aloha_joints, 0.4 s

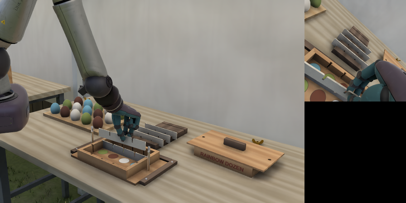R joints 36 37 12 126 102 25 -158, 445 -68 90, 5 -1 -100, 86 51 4, 0, tips 15 40 124, 24 53 125, 7 54 125, -10 42 56, -22 42 51. Torso joints 729. Base. Camera 153 -1003 515, 37 88 -29, 93 -37 3
[0.633, 0.646, 0.206, 2.193, 1.779, 0.443, -2.752, 0.00, 0.015, 0.040, 0.124, 0.024, 0.053, 0.125, 0.007, 0.054, 0.125, -0.010, 0.042, 0.056, -0.022, 0.042, 0.051, 0.729, 0.000, 0.000, 0.000]

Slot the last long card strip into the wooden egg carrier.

[0.691, 0.664, 0.157, 2.241, 1.773, 0.510, -2.854, 0.00, 0.017, 0.052, 0.120, 0.022, 0.046, 0.122, 0.006, 0.048, 0.122, -0.011, 0.043, 0.056, -0.021, 0.042, 0.051, 0.729, 0.000, 0.000, 0.000]
